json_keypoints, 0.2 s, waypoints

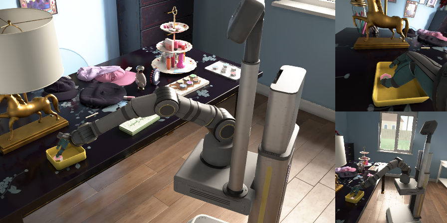R 641 283 51, 48 39 -78, 63 -78 0, 24, tips 13 14 105, 13 65 105, 5 36 62. Base. Camera -301 1211 988, 38 -77 -52, -90 -44 0
{"arm": {"points": [583.2, 236.4, 145.3, 627.4, 300.3, 51.2, 655.3, 265.7, 51.3], "thumb": [13.0, 13.6, 104.6], "index": [12.7, 64.9, 104.9], "middle": [5.3, 36.4, 61.9]}, "base": [0.0, 0.0, 0.000]}

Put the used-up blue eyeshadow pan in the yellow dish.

{"arm": {"points": [567.4, 196.9, 178.8, 614.4, 257.9, 84.1, 640.4, 221.5, 84.0], "thumb": [13.1, 13.4, 104.6], "index": [12.8, 64.5, 104.9], "middle": [5.4, 36.5, 61.3]}}
